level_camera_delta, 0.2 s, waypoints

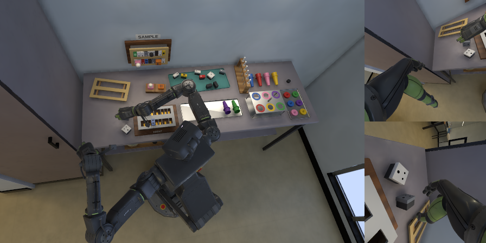R -240 1282 643, -32 75 57, -86 1 -50, 58, tips 15 10 124, 23 83 126, 6 83 125, -10 40 66, -22 39 60. L -318 1072 301, 0 100 0, 63 0 -78, 96, tips 15 12 123, 21 -106 124, 4 -106 125, -13 -107 122, -28 -104 102. Base. Camera 1377, 10 90 42, 99 -11 0

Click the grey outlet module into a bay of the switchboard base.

R497495498511534505501t500500500i500501500l500500500 L500500500500500500500 B500500500
